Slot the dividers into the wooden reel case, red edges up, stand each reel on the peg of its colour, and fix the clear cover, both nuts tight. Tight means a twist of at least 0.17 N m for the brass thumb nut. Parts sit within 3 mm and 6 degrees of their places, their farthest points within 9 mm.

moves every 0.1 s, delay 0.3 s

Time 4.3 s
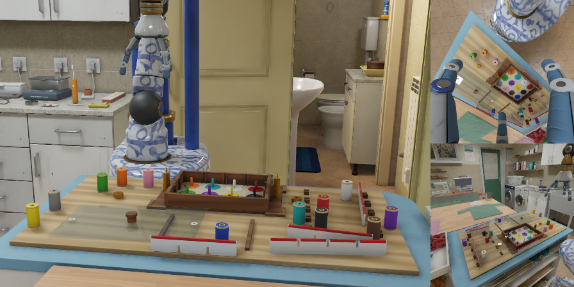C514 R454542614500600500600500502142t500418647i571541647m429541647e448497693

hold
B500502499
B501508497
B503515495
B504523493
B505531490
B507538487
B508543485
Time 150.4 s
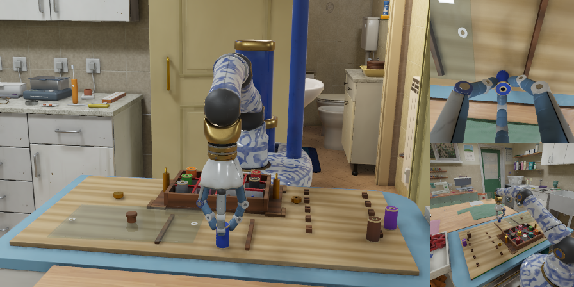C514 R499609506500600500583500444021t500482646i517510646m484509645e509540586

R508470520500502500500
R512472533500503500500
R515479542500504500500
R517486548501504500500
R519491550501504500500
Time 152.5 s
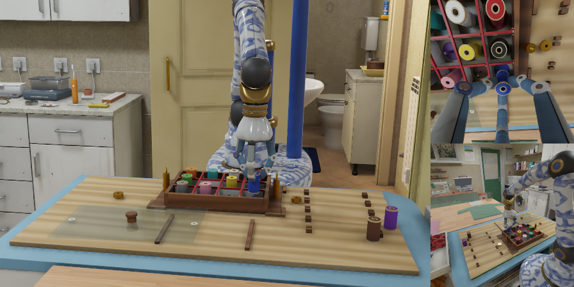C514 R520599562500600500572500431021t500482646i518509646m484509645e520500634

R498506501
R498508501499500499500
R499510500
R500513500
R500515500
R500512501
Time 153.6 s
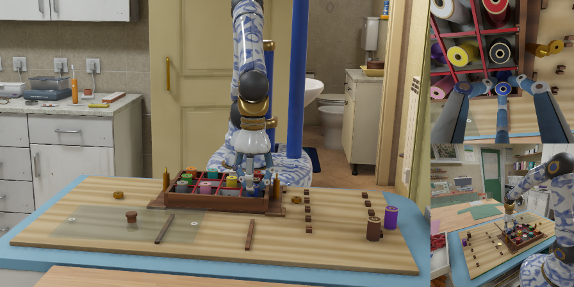C514 R519607562501600498572498431021t500482646i518509646m484509645e519501631

R500500500t500507497i489494495m509495496
R500501500t500499500i499500500m501500500
Ri501500500m499500500
Rt500499500i501501500m499501500
Rt500498500i501501500m499501500
R500499500t500498500i502501500m498501500
R500493500t500497499i503502499m497502499
R501485499t500499499i501501499m499501499
R506478496t500494500i504503500m495503500
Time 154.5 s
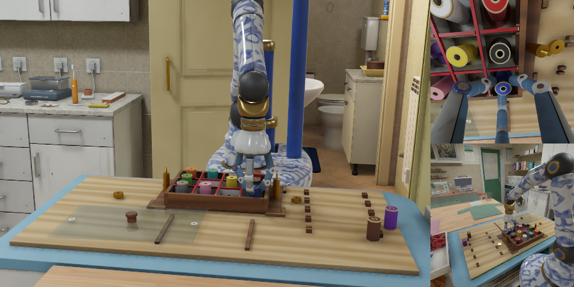C514 R519608562501600498572498431026t500479646i520511647m482510646e519501631

R513475490t500494501m495503501
R526481480
R537490471500499500500
R544497466501498500500
R546499464t500499500
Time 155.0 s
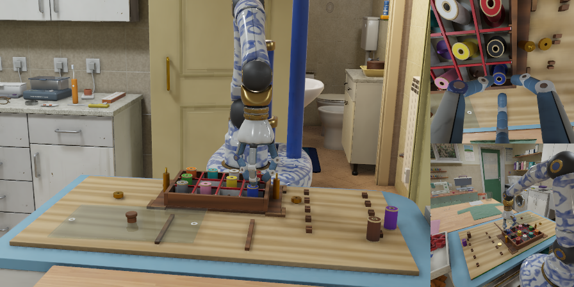C514 R523598559501600498572498431038t500473646i524514646m477513646e521500632

R547500464500499500500
R547500465499498500500
R547501465
R546501464500499500500
R546502464500499500500
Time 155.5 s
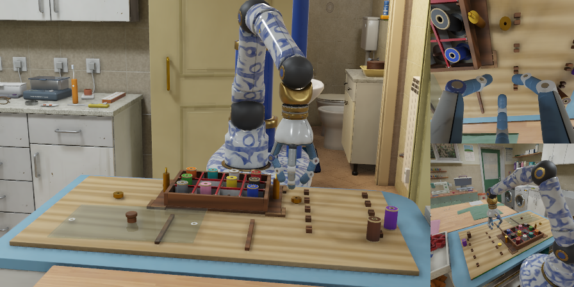C514 R544597543500600500574500432041t500471646i524514646m476514646e525507617

R545504465500498499500
R542506467
R537507470499499500500
R528508478499499500500
R517509486
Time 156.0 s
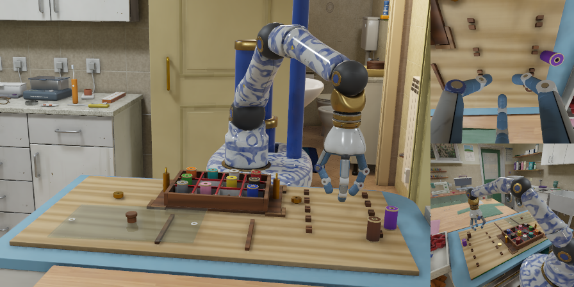C514 R570598523500600501576501435041t500471646i524514646m476514646e540528595

R508507493
R503504497
hold
hold
hold
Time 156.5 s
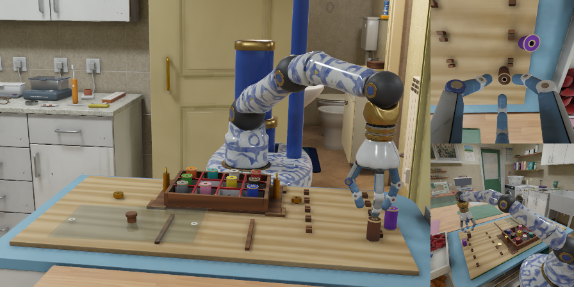C514 R581602515500600501576501436041t500471646i524514646m476514646e548541588

R500500500
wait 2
R500505500
R501511500
R501515500
R501515500t500502500i498499500m502499500
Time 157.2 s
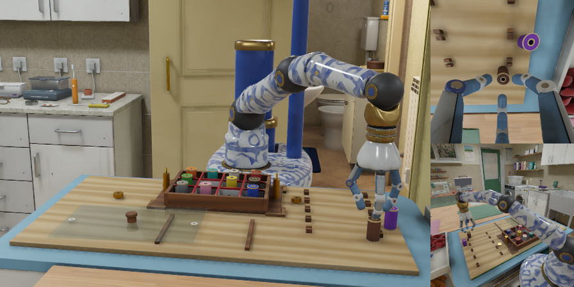C514 R581602514500600500577500436041t500471646i524514646m476514646e548541588

R500511500t500507500i493496500m506496500
R500506500t500511500i490494500m510494500
Rt500506500i496498500m504497500
Rt500504499i494497498m506497498
Rt500509496i487493493m513493493
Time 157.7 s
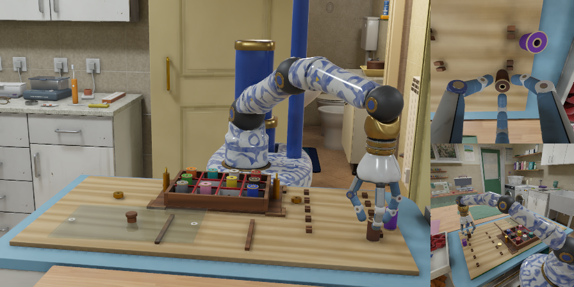C514 R581609514500600500577500436033t500475646i521512646m478512646e548542588

Rt500515493i480488489m520489489
Ri481489489
Rm518490490
R500498500t500514493
R500493500
R498486501m517491490
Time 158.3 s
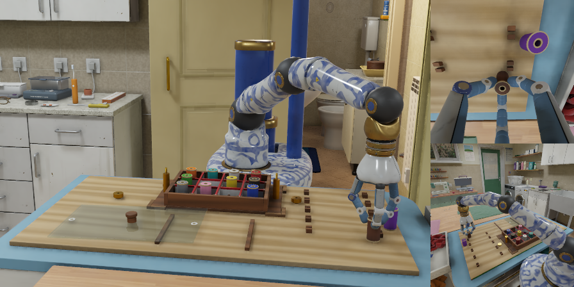C514 R581609514500600500577500436021t500481646i517509646m484509645e547542588

R492475506
R484467511
R473466518
R463471523
R458478527
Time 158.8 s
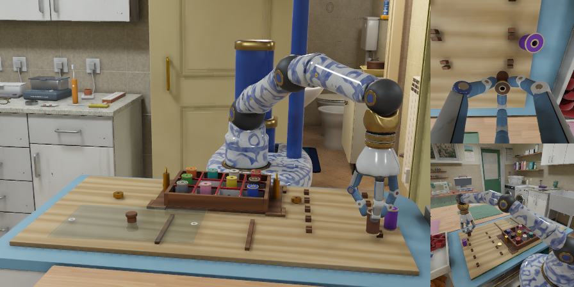C514 R580604515500600500577500436021t500481645i517509646m484509645e547539589

R456484529
R455489529
R454493529
R453496530i482489490m517492491
R454498530
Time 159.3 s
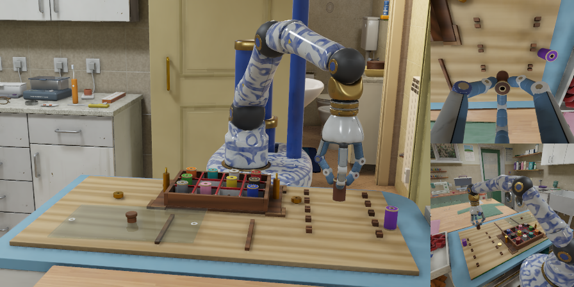C514 R562590527500600500576499436021t500481645i517510646m484509645e534518603

R454499530
R454499529500500501500
R453499529
R453500529
R454503529
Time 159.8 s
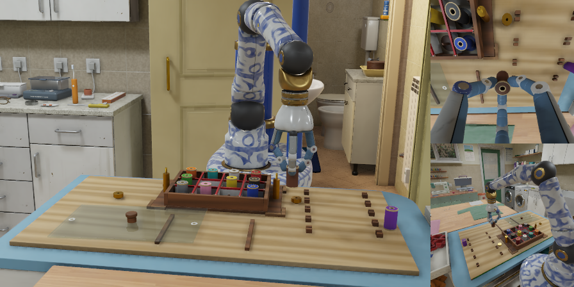C514 R536588544501600500576499436021t500481645i517509646m484509645e522504624

R456507528
R462514525
R470520520
R481520512
R491517506
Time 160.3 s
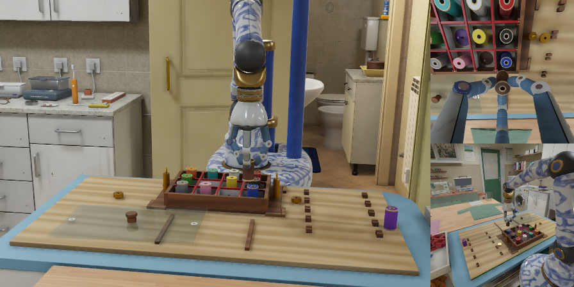C514 R514590558500600499576499436021t500481645i517509646m484509645e519499635

R497511502
R499506500
hold
hold
hold
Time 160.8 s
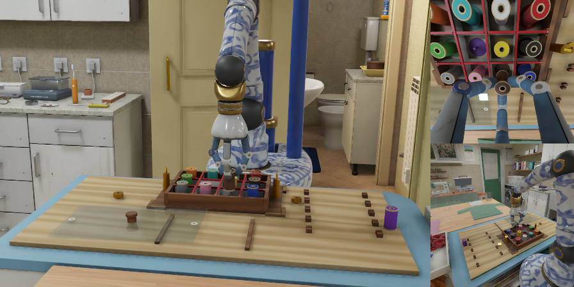C514 R505599564500600500577500436021t500481645i517509646m484509645e517499636

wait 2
R500503500501500500500
R500506501502500500500
R500508500
R500510500501500500500
R500513500
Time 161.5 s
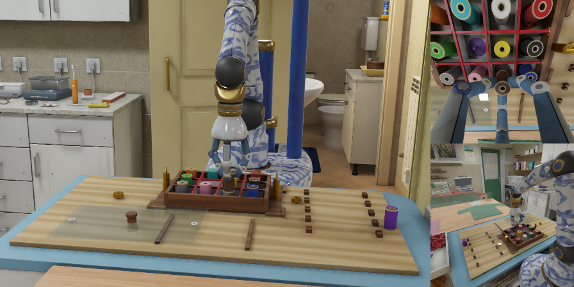C514 R505600564500600500576500436021t500481645i517509646m484509645e517500635

R500515500
R500511500i482488489m517492491
R500506500
R500502500
hold
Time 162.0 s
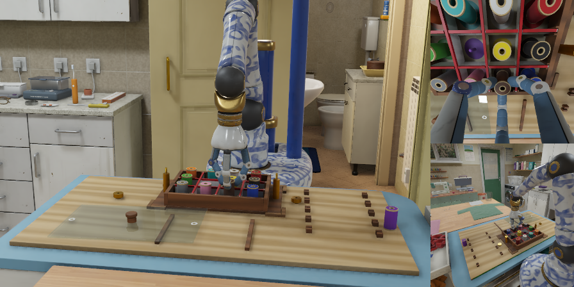C514 R505607564500600502576502436021t500481645i517509646m484509645e516501631

hold
R500500500t500510495i486491492m513494494
R500501500t500504499i495497498m505498498
Rt500499500i501500500m499500500
Rt500499500i501501500m499501500
Rt500498500i501501500m499501500
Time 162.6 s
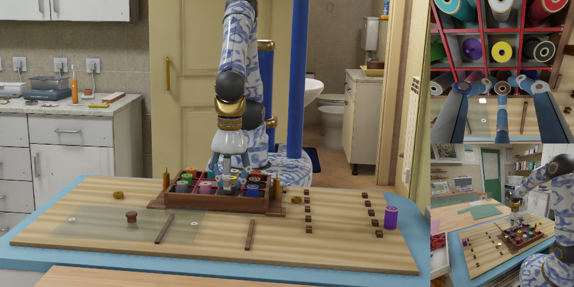C514 R505608564500600502576501436022t500481645i517509646m484509645e516501630

R500499501t500498500i502501500m498501500
R500493501t500497500m498501500
R501486500t500498500
R506480497i502501500m498501500
R514477494t500497500i503502500m497502500
R529481489t500495500i504503500m495503500
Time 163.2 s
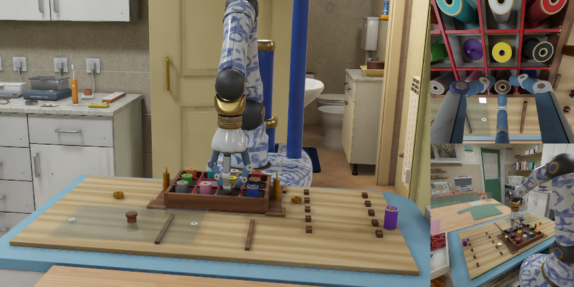C514 R505605564500600502576501436030t500477646i520511646m481511646e516501632

R542488485m495503501
R550495481t500497501
R552498481
R553500481499500499500
R553500481
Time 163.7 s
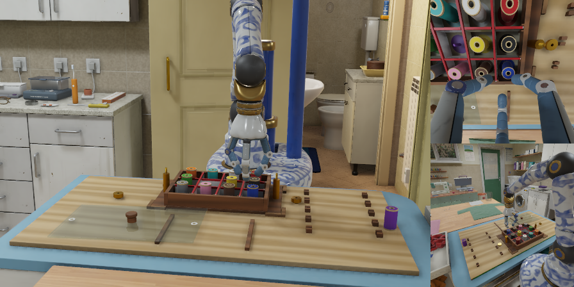C514 R521597558499600502576502436040t500472646i524514646m476514646e520501631

R553500481
R553500481
R553500481
R552500481
R552501481
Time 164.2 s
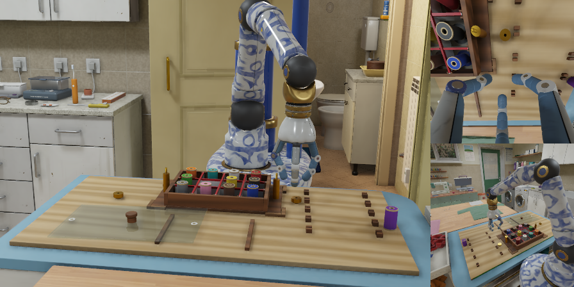C514 R549597548500600502576501435041t500471647i525514646m475515647e527506619

R552502481499499499500
R552503480
R551504481
R547505483
R541506485
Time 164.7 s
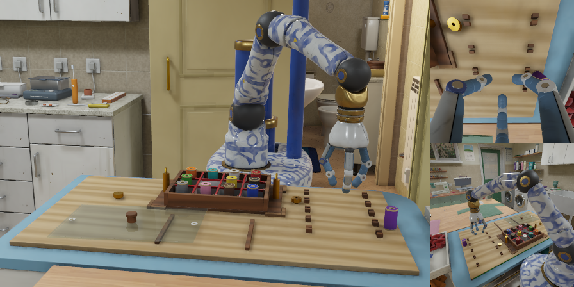C514 R577598537500600501577501436041t500471647i525514646m475515647e539517606

R530507489
R519508493
R508506496
R502503498
hold
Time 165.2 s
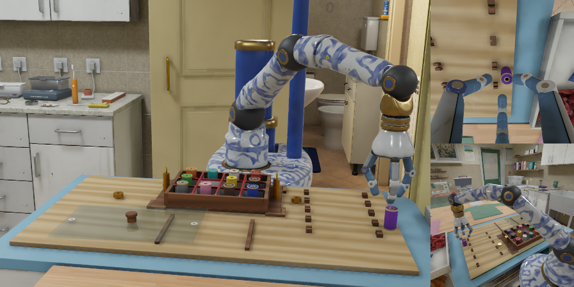C514 R595600531500600501577501436041t500471647i525514646m475515647e550528598

R500500500
R500500500
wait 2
R500505500
R500511500
R500516499
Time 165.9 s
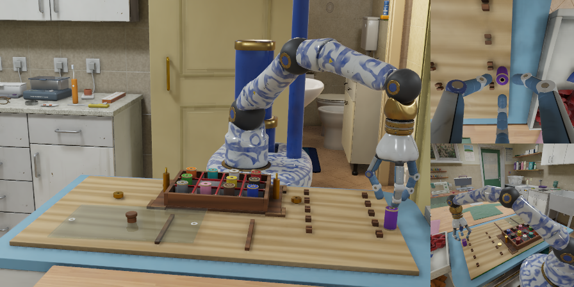C514 R596602530500600501577500436041t500471647i525514646m475515647e551530597

R500516499t500504500i498499501m502498500
R500511500499501500500t500509500i493496501m507496500
R500505500t500512500i490494500m511494500
Rt500504498i496498498m505497498
R500501500t500509496i489494495m511493495
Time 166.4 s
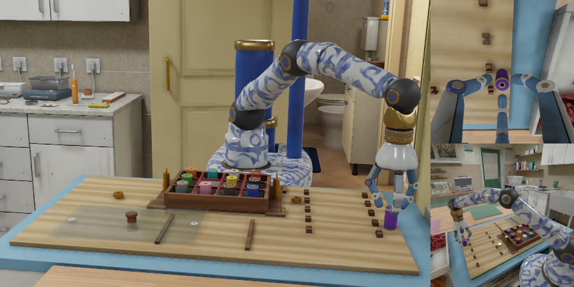C514 R596608530500600501577500436041t500472647i524514646m475514647e551532596

Rt500514493i483490490m517490490
Rt500517493i480488489m520489489
Rm519489490
Rm518489490
R499498500
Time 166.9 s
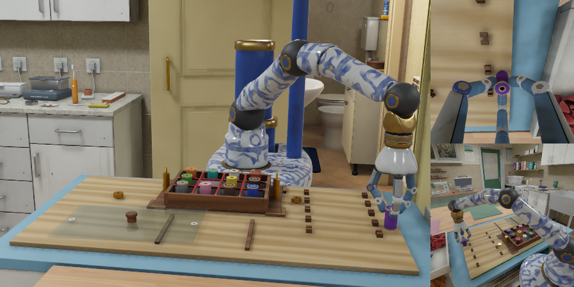C514 R596609530500600500576500436022t500481646i517510645m484510645e551532596

R499493500i482489490
R497486501
R490476505
R481468510500501500500
R469467515500502500500
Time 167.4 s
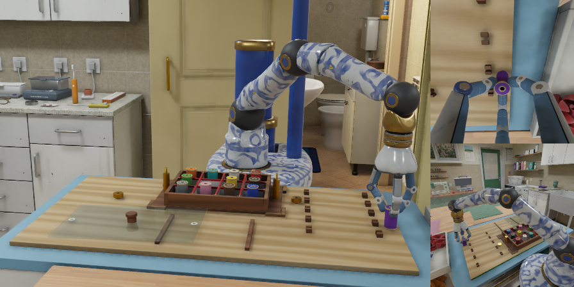C514 R596608530500600500576500436021t500482646i517510645m484510645e551531596

R461473519501503500500
R455480522501503500500
R453485524501503501500
R452489525500504501500
R451492524500504501500
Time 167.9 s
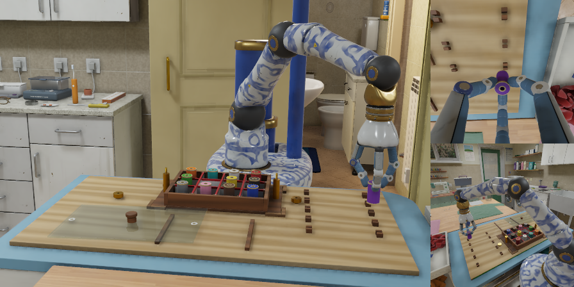C514 R582593537501600500574499433021t500482646i517510645m484510645e539515608

R450494524501504500500
R450496524501503500500
R450498524501503501500i482488490m517488490
R450499524501504501500
R451499524501504501500
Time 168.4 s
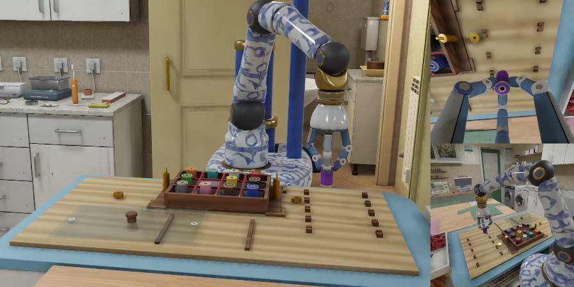C514 R559589548501600499570499429021t500482646i517510645m484510645e530505622

R450500524501504501500
R451500524500503501500
R451500524500503500500
R451500524501504500500
R451501524501504501500
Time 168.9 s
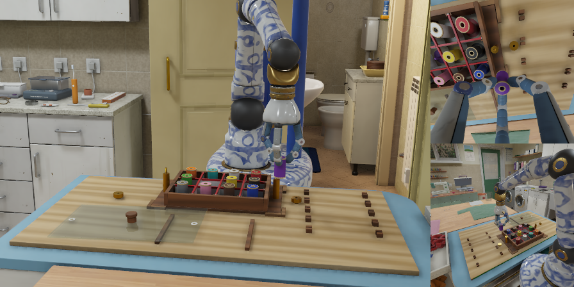C514 R531588562500600499565499424021t500481646i516510646m484509645e523498640

R451504523501503501500
R453508523500503501500t500516492i483488490m517488490
R459515520500503501500
R467519516500503501500
R479519510
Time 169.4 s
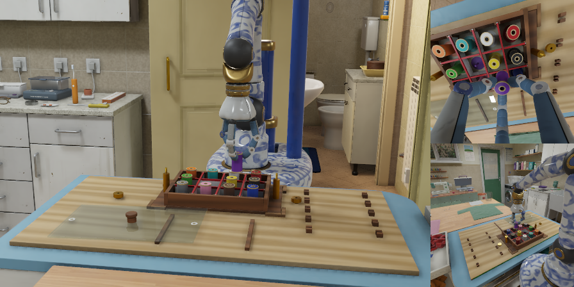C514 R508589574501600499561499421021t500481646i516510646m484509645e521497648

R489516505
R497510502
R499505500
hold
hold
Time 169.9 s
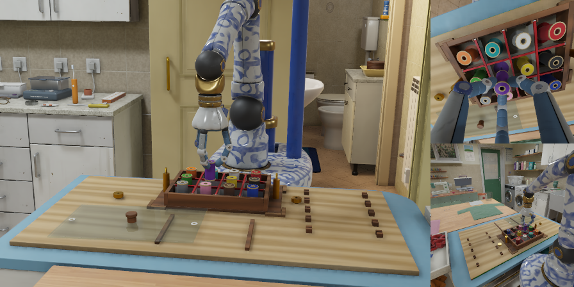C514 R493599581500600499558499418021t500481646i517509646m484509645e519497648

Ri484487490
hold
hold
R501503501501500500500
R501506501
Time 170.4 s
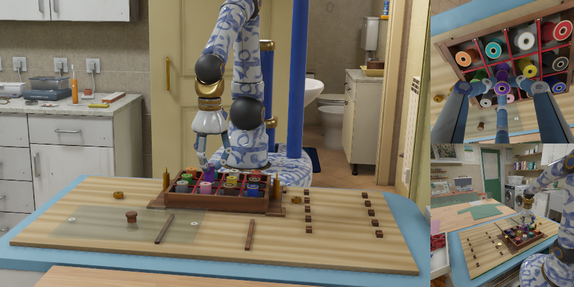C514 R493599581500600499558499418021t500481646i517509646m484509645e519497647

R500509500501500501500
R500510500
R500513500
R500514501
R500511500
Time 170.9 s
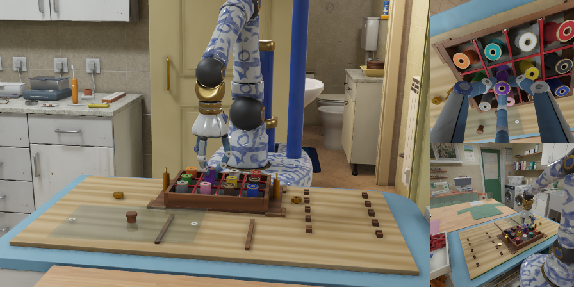C514 R493602581499600500558501418021t500481646i517509646m484509645e518497646

R500506500
hold
R500501500
R500500500
hold
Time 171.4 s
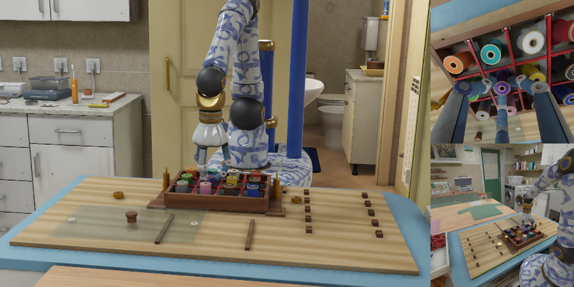C514 R493608582499600501558501418021t500481646i517509646m484509645e517498643

Rt500512494i488490493m512490493
R500500500t500504498i496497498m504497498
R500501500t500499500i501500500m499500500
Rt500499500i501501500m499501500
Rt500499500i501501500m499501500
Rt500498500i502501500m498501500
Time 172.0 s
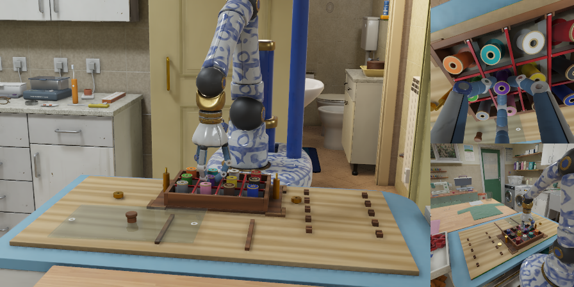C514 R493608581499600500558501418024t500480646i518509646m483510646e517498643

R500499500t500497500i503502500m497502500
R499493499t500497500
R497486497
R490478491500498499500t500496500i503502500m497502500
R482474483500496499500
R471480473500494500500m497501501
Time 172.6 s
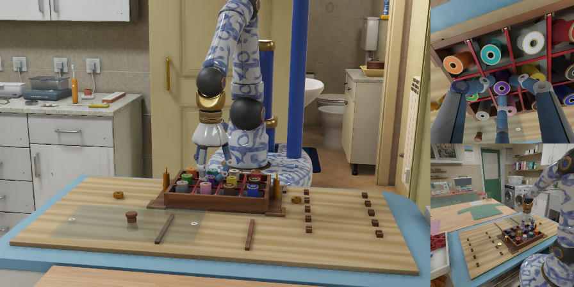C514 R493607581499600500558501418031t500476646i521511646m480512646e517498643

R463490465500492500500i501501501
R459497461500491500500
R458500460500491500500
R458501461499491500500
R458504460499491500500
